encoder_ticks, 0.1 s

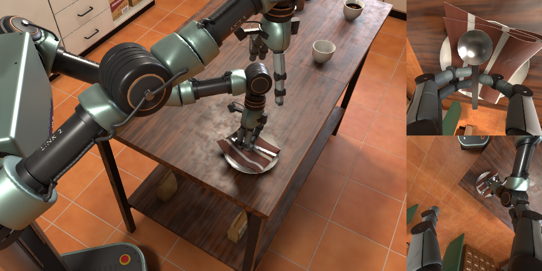R joints 111 -20 4 8 -114 -68, 623 -14 410, 0 0 -100, 0 100 0, 126, tips 0 -75 146, 12 74 147, -12 74 147. L joints 55 -11 44 6 -101 -128, 643 86 39, -8 -21 -98, 73 65 -20, 9, tips 0 14 129, 12 -12 130, -12 -10 130. Torso joints 760. Camera 357 -608 951, 13 64 -76, 98 -21 -1
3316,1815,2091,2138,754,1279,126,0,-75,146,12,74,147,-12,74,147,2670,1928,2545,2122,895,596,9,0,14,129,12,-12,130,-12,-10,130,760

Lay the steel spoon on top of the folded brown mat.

3316,1815,2090,2138,755,1279,126,0,-75,146,12,74,147,-12,74,147,2666,1929,2526,2121,918,592,0,0,12,128,12,-10,129,-12,-8,130,760
